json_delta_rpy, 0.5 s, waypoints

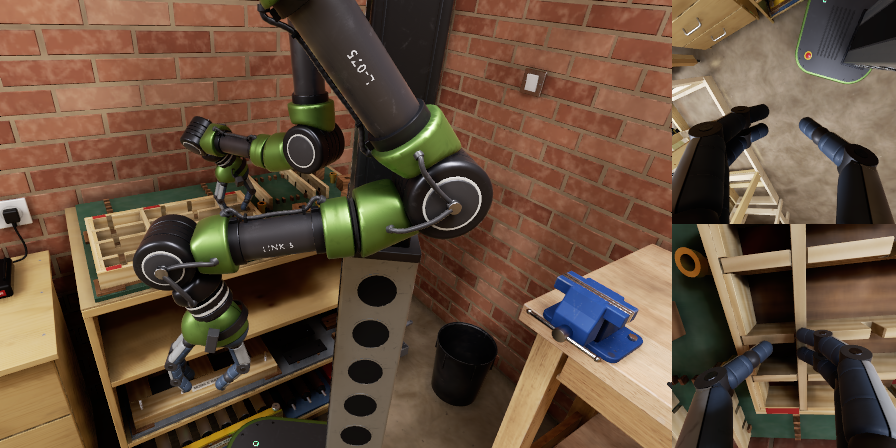R 248 -397 934, -5 -4 -100, 82 57 -7, 25, tips 0 -21 145, 12 22 148, -12 21 148. L 133 229 970, 20 3 -98, -97 -15 -21, 32, tips 0 25 145, 12 -24 146, -12 -24 146. Base. Camera -56 673 1513, 1 -87 -49, -100 -6 7

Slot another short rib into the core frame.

{"right": {"position": {"x": -28.4, "y": -58.9, "z": 25.4}, "rotation": {"roll": -2.3, "pitch": -9.8, "yaw": -22.9}, "grip": 0.31, "thumb": {"thumb_x": 0.0, "thumb_y": -7.8, "thumb_z": -0.1}, "index": {"index_x": 0.0, "index_y": 6.2, "index_z": -1.1}, "middle": {"middle_x": 0.0, "middle_y": 6.7, "middle_z": -1.1}}, "left": {"position": {"x": 0.2, "y": -0.2, "z": -0.1}, "thumb": {"thumb_x": 0.0, "thumb_y": 0.0, "thumb_z": -0.1}, "index": {"index_x": 0.0, "index_y": -0.3, "index_z": 0.1}, "middle": {"middle_x": 0.0, "middle_y": -0.3, "middle_z": 0.1}}}
